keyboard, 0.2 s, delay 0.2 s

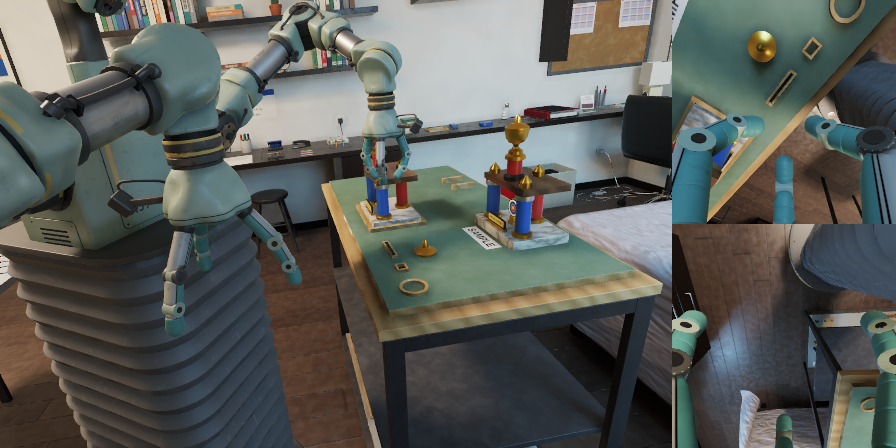R -157 230 418, 0 100 0, 41 0 91, 142, tips 0 -82 147, 71 41 147, -71 41 147. L 90 245 896, 0 100 1, -25 1 -97, 42, tips 0 30 146, 25 -14 146, -25 -14 146. Base. Camera 463, -4 37 93, 99 10 0

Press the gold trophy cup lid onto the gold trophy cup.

L> d22 f33 s8 x6 thumb 0 1 1 index 2 0 1 middle -2 -1 1
